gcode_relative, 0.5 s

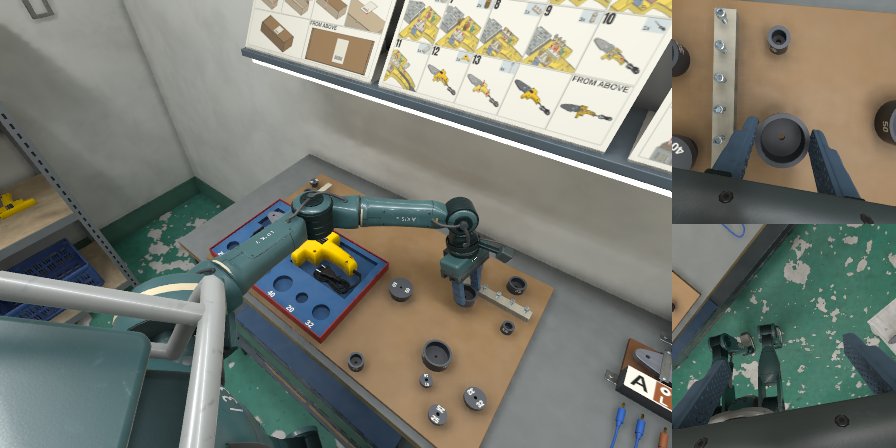R 382 -292 1159, 0 0 -100, 0 -100 0, 110. L 618 234 878, 14 -31 -94, -92 -38 -1, 49. Base. Camera 219 -112 1561, 18 68 -71, 96 -29 -4

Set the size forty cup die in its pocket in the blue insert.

T2 G91 G1 X-79.5 Y38.6 Z36.2 A-0.2 B0.1 C-6.1 S37.6
